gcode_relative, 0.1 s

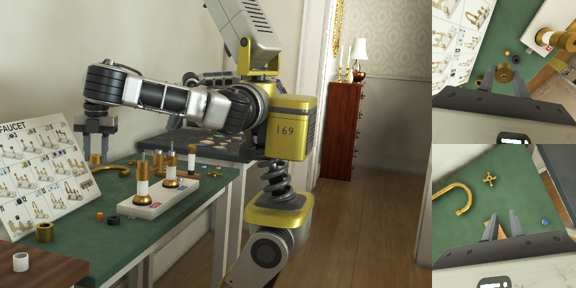R 488 -400 184, 41 -11 -91, -26 -97 0, 24. L 436 202 185, 0 0 -100, -95 -31 0, 35. Base. Camera -290 1269 502, 32 -92 -20, -94 -34 6

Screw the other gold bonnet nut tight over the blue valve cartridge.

T2 G91 G1 X-6.9 Y-25.6 Z3.6 A0.1 B0.0 C6.8 S25.0
